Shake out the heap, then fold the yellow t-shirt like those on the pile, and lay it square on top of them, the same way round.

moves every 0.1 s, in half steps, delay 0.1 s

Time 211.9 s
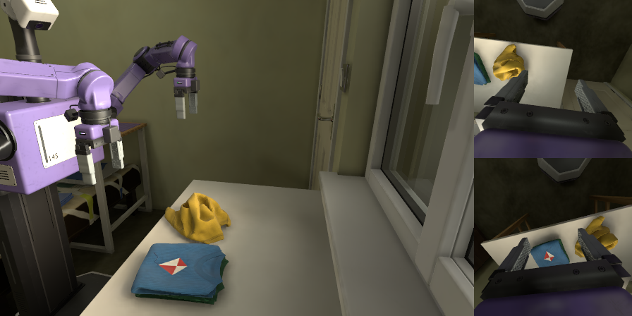C519 R421567416500600500527500596094e351505370 L459548508500600500527500596094e408502574

hold
B504500501
B515500503
B529500506
B542500509
B552501511
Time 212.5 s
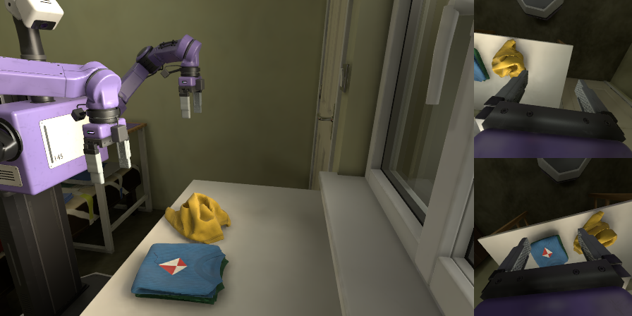C519 R432567415500600500526500597094e363505367 L469547507501600500525500597094e418502572

B559501513
B561501512
B559500510
B552500510
B543500509
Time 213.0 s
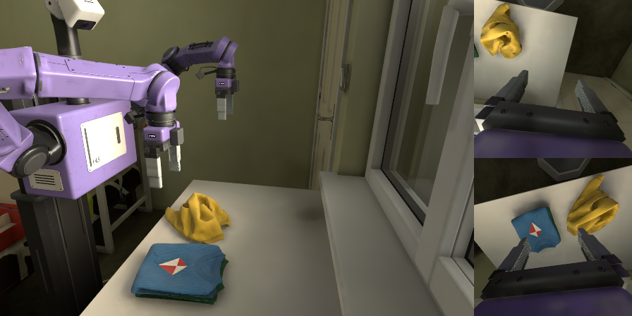C519 R466567411500600500522500598094e398505361 L499548504500600500521500598094e444502568

B531500508
B516500504
hold
hold
hold
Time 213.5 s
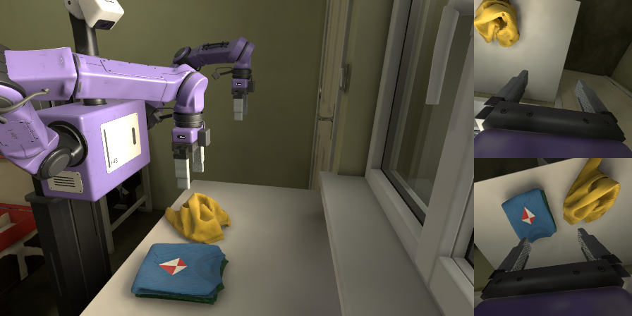C519 R475567411500600500520500598094e409505360 L506548505500600500520500598094e451502567

hold
hold
hold
hold
hold
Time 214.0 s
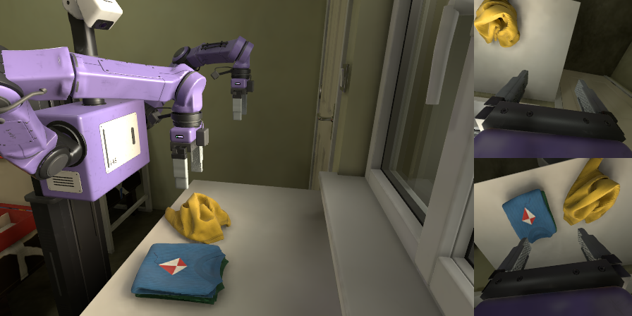C519 R474567411500600500520500598094e408505360 L506548505500600500520500598094e451502567

hold
hold
R505500508500492500460
R510500518500484500460
R519502530500472500466
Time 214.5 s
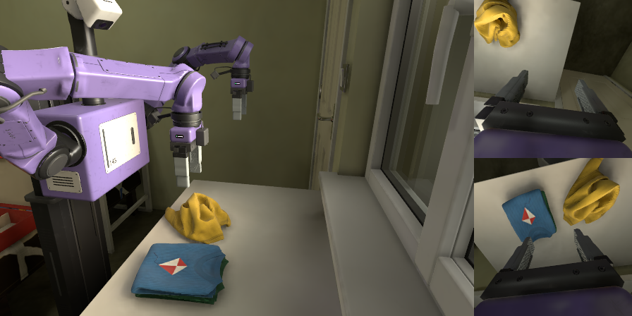C519 R475567412500600500517500599054e409505360 L506548505500600500520500598094e451502567

R525506540500462500500
R529510545500456500500
R530514548500452500500
R528516547500452500500e551514519
R528518547501450498500
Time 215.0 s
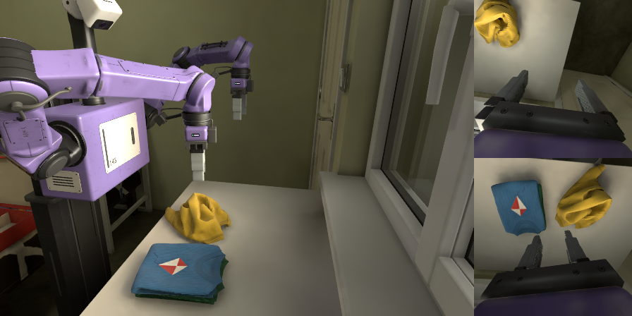C519 R480569420500600499488500599046e418505365 L506548505500600500520500598094e451502567

R527522544501450498500
R528524542501452498500
R526528541500452500500
R525530540500452500500
R523532539500452500500e545528518
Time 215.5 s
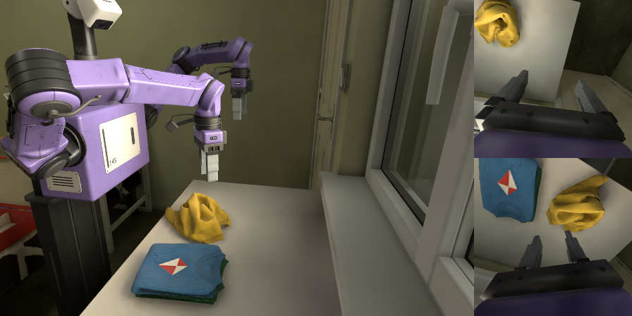C519 R485574429500600500456500590046e428509369 L506548505500600500520500598094e451502567

R523534539500450500500
R522536537500450500500
R522540537501450498500
R521540536503452499500
R519542535501452498500
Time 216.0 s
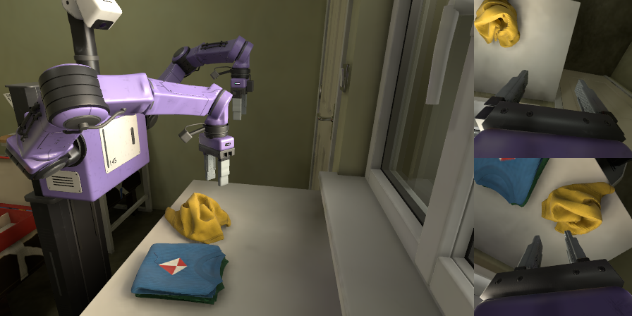C519 R490581436500600500428500570046e436515373 L506548505500600500520500598094e451502567

R518544532500452500500e539540516
R518550532500452500500
R518560529500452500500
R518570529501452498500
R517582526501452498500e536560514
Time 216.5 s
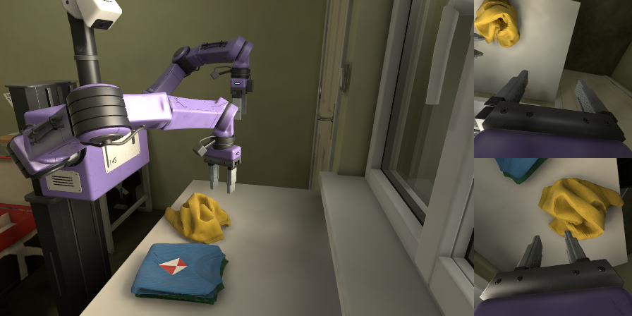C519 R494592442500600500409500542046e444523377 L506548505500600500520500598094e451501567

R515586525500452500500e535564516
R513578522500458500500
R509564517500466500500
R504542512
R501522505501490498500
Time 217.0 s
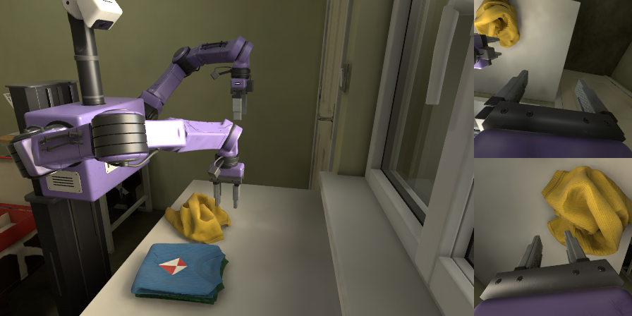C519 R496606447499600500401499516046e449533379 L506548505500600500520500598094e451502567

hold
hold
hold
R500516500
R500534500
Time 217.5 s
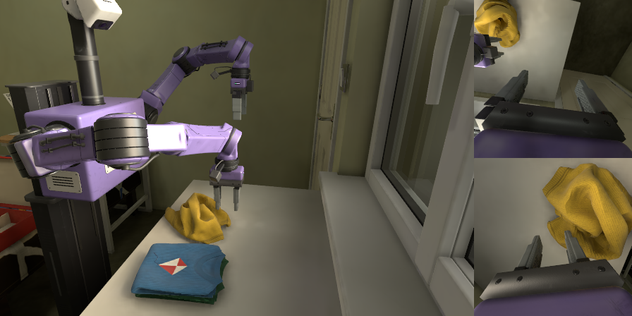C519 R496608447500600500401500515046e449534379 L506548505500600500520500598094e451502567

R500550500
R500554500e510532503
R500556500e507534500
R498554499
R498538499
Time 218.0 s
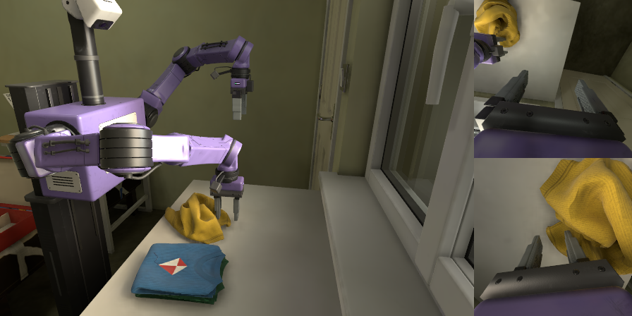C519 R496618447500600500401500515046e451540380 L506548505500600500520500598094e451502567

hold
R500508500
R500506500
hold
hold
R500506500500500500460
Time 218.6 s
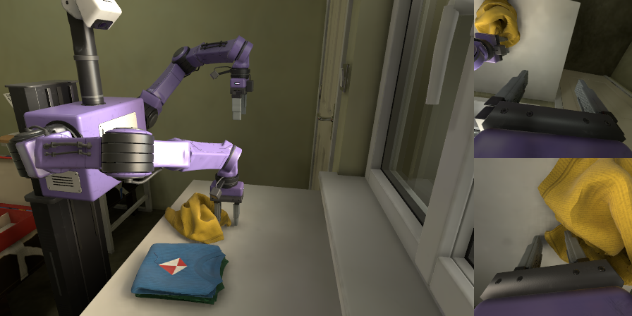C519 R496620447500600500401500515046e451541380 L506548505500600500520500598094e451502567

R500506500500500500460
R500504500500500500466
hold
hold
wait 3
R500486500 L500498500497504498466
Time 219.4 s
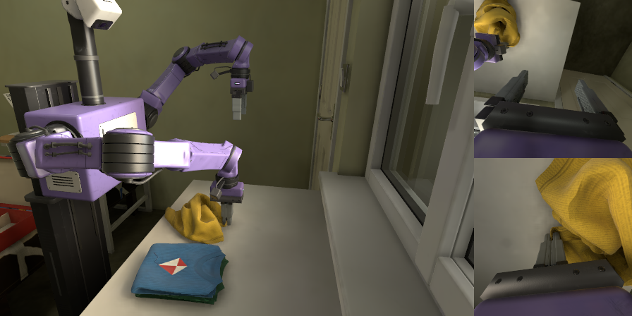C519 R496620447500600500401500515004e451541380 L506548505500600500520500598094e451502567

R497464501 L503498499491510495500
R495434504e492466498 L503498499483520490500
R493410508e488454497 L503498502478526487500
R490394508e485448498 L502496501473530486500
R490388508e482444499 L503496499472532485500
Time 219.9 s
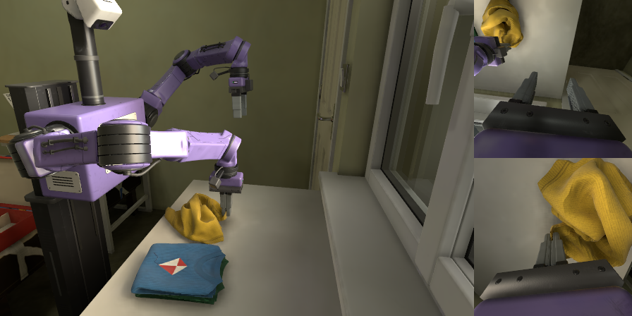C519 R495608448500600500401500515004e450534379 L506547505506599489532509594060e450507574

R490386506501500498500e480444498 L502498497472532485500
R490388506504500498500e476446493 L500498496473532484500
R487386506508502498500e474450489 L499498495473532484500
R486386508511502497500e470452487 L499498495473532484500
R486386508513502498500e470456484 L497500493473532484500
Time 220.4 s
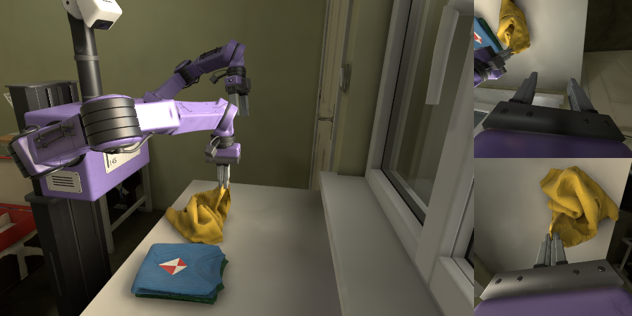C519 R493586449502600504401501515004e445524378 L507547504511594468554521582060e448516584

R486388508515502498500e469458486 L497500493473532484500
R484388507515502498500e470462487 L495502492473532486500
R483388509515502498500e469464489 L494500494473532486500
R483388509514502497500e470464491 L494502494472532485500
R483388509514502497500e473464495 L493502496473530484500
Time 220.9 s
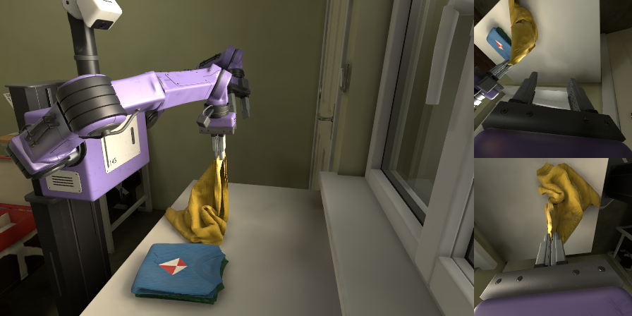C519 R490563451504599514401501517004e439516375 L506547502511585449573528563060e446526590

R485386510515502495500e472466497 L493502496473530484500
R488386509516502496500e474468501 L491502495473532484500
R489386507516502496500e476470502 L491500495472532485500
R490386506516502496500e476470505 L491500495472532485500
R491386507516502496500e478470506 L490502497472532485500
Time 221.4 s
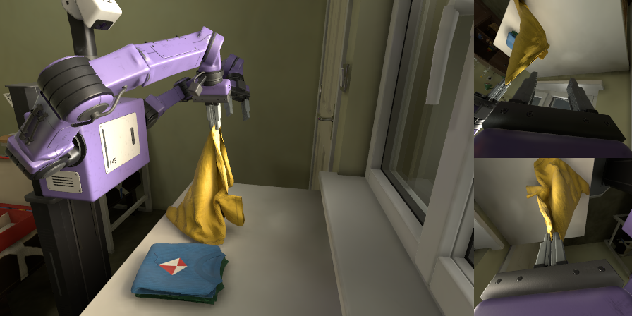C519 R487541452507597524402502519004e434509375 L504547501507573432587529540060e444534595

R492386505519500495500e480474507 L489502496472534485500
R492384505520500493500e480474507 L487502495470534484500
R492386502522500494500e481476508 L488500493471534483500
R491384499522502494500e482476510 L488500493471532483500
R492384498522502494500e485476514 L487502495471532483500
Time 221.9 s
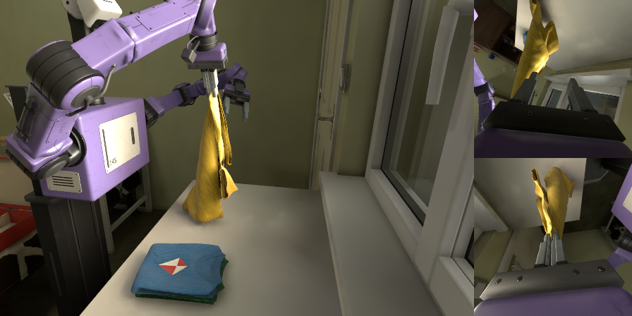C519 R486518453510592537402503519004e430504377 L502548500497557418596524513060e442540597

R492384498522502494500e485476517 L485502494470534484500
R492384498520502493500e488474521 L485502494470534484500
R495386497520502493500 L485502494472534485500
R496388495520500493500 L485502494473532484500
R496402495519500495500 L484502495476528486500
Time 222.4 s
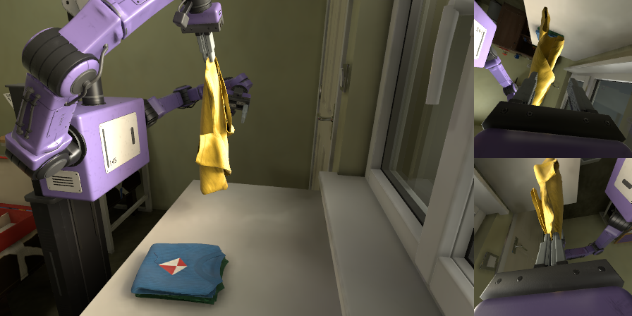C519 R485495452514586550402504521004e427499381 L499548499482541411598513486060e442542597

R496422495514500497500 L489502496481522489500
R498450496 L492502498488514493500
R498474499505500499500
hold
hold
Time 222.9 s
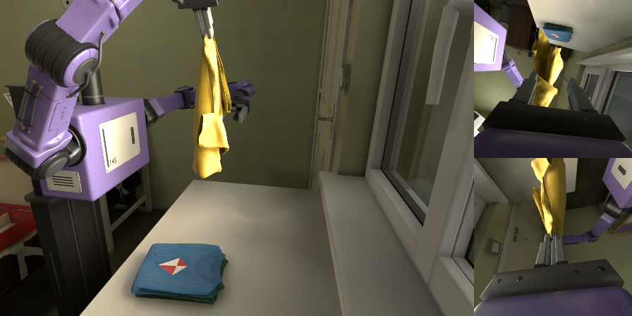C519 R484485452515582555402504521004e426496385 L498549499475535410597506476060e444542596

hold
hold
R500500500
hold
hold
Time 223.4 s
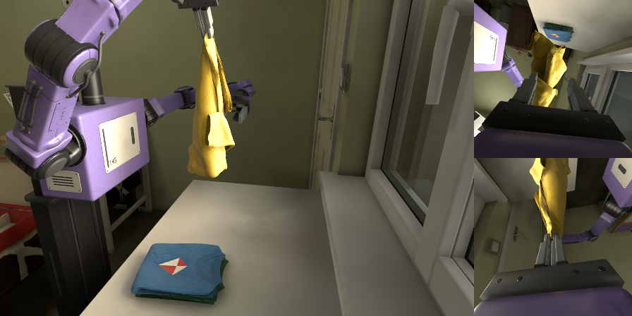C519 R484485452515582556402504521004e426497385 L498549499475535410597506476060e444542596

hold
hold
hold
hold
hold
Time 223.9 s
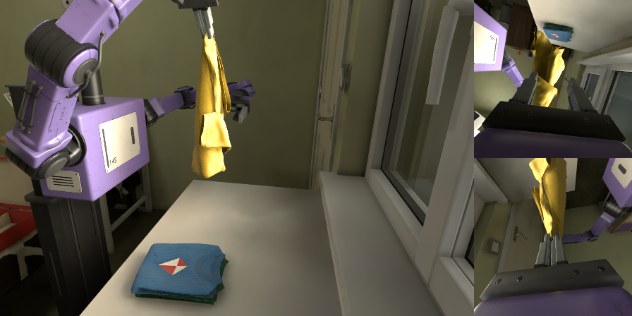C519 R484485452515582556402504521004e426497385 L498549499475535410597506476060e444542596

hold
hold
hold
hold
hold
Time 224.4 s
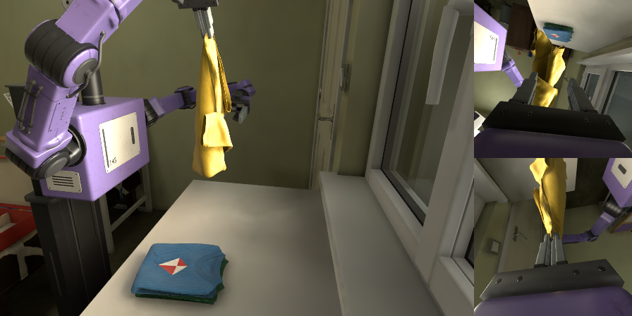C519 R484485452515582556402504521004e426497385 L498549499475535410597506476060e444542596

hold
hold
hold
hold
hold
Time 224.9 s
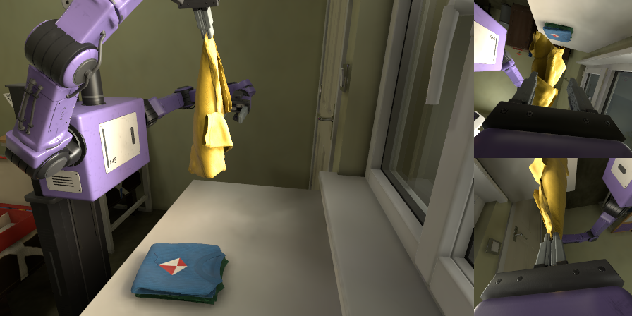C519 R484485452515582556402504521004e426497385 L498549499475535410597506476060e444542596

hold
hold
hold
hold
hold
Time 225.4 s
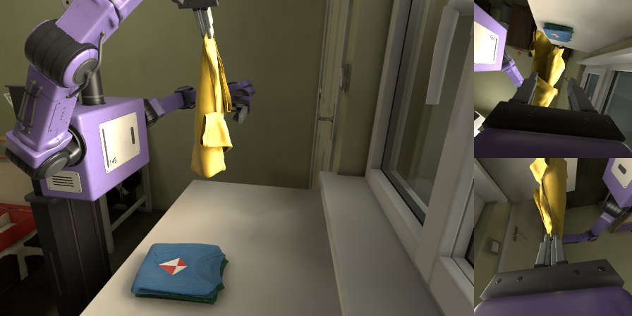C519 R484485452515582556402504521004e426497385 L498549499475535410597506476060e444542596

hold
hold
hold
hold
hold
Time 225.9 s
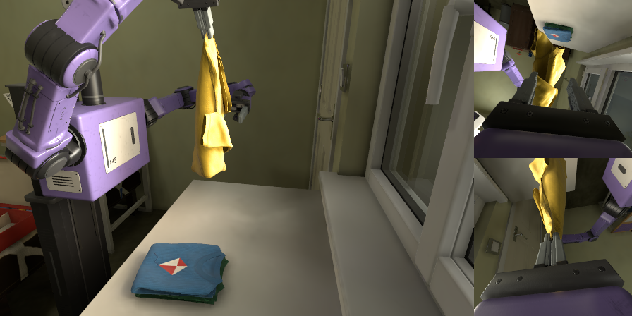C519 R484485452515582556402504521004e426497385 L498549499475535410597506476060e444542596

hold
hold
hold
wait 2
R500500500
Re502498492 Le500496500
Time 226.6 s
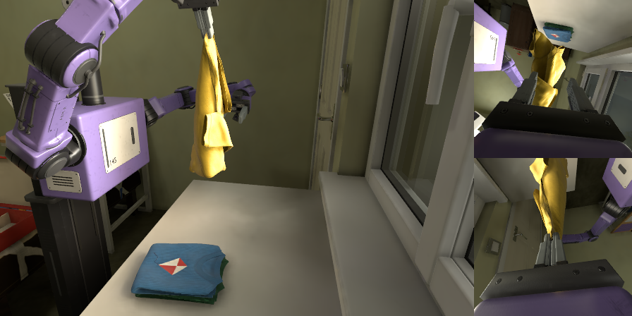C519 R484485452515582556402504521004e426497385 L498549499475535410597506476060e444542596

Re502494485 L498502499e500488500
Re502488478 Le499482502
Re500482472 Le499474502
R498502499e500478469 Le499470502
Re499474467 Le499464502
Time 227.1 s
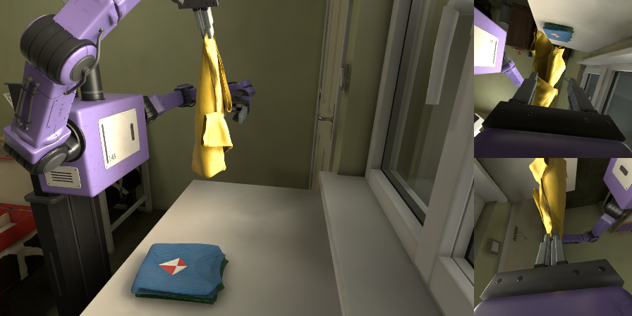C519 R484485452515582556402504521004e427494381 L497549498475535410597506476060e443539597

Re500472465 Le499460502
R501500498e500470465 Le499456502
Re499468467 Le499454502
Re501468468 Le500454500
Re500468469 L500500500e502454501
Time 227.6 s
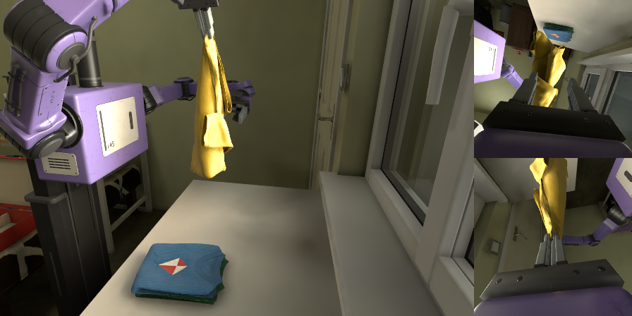C519 R484485452515582556402504521004e426490375 L497549498475534410597506476060e443532597

Re499468471 Le503454499
Re499468474 Le503454499
Re500470477 Le504456498
R500498500e501474479 Le504460498
Re500478484 L500498500e504466498
